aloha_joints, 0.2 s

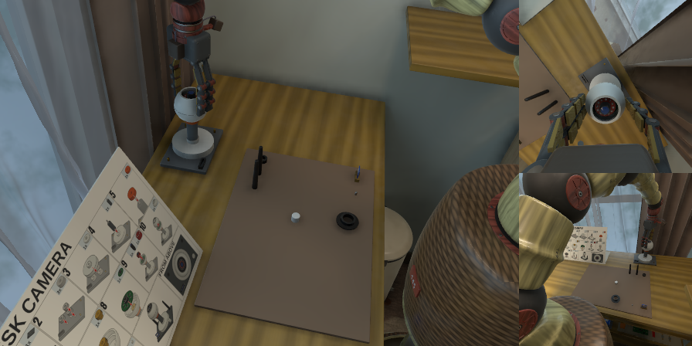R joints 31 49 19 52 0 60 -82, 700 -398 164, 1 0 -100, 78 -63 1, 81. Torso joints 271. Camera 541 537 829, -2 -72 -69, -100 -4 6
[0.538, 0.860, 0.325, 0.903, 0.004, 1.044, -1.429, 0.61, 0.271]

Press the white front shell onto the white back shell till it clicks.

[0.538, 0.878, 0.334, 0.900, 0.005, 1.021, -1.430, 0.53, 0.271]
